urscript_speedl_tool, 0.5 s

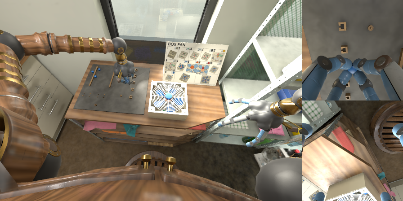R 449 607 222, -14 99 10, -98 -12 -16, 195, tips 0 -110 179, 109 0 179, 0 109 179, -109 0 179. L -168 707 564, 0 100 0, -79 0 -61, 11, tips 0 15 177, 16 0 178, 0 -16 177, -15 0 177. Base. Head 6 60. Camera 820, 0 87 49, 100 0 0

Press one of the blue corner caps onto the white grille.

speedl(in_tool([0.000, -0.001, 0.000, 0.00, 0.00, 0.00]), a=5) # right
rq_move(0) # right
set_thumb([0.000, 0.000, 0.000]) # right
set_index([0.000, 0.000, 0.000]) # right
set_middle([0.000, 0.000, 0.000]) # right
set_ring([0.000, 0.000, 0.000]) # right
speedl(in_tool([0.195, -0.224, -0.053, 0.00, 0.01, 0.25]), a=5) # left
rq_move(255) # left
set_thumb([0.000, 0.000, 0.000]) # left
set_index([0.000, 0.000, 0.000]) # left
set_middle([0.000, 0.000, 0.000]) # left
set_ring([-0.001, 0.002, 0.002]) # left
set_base([0.000, 0.000, 0.000])
set_head([0.00, 0.00])
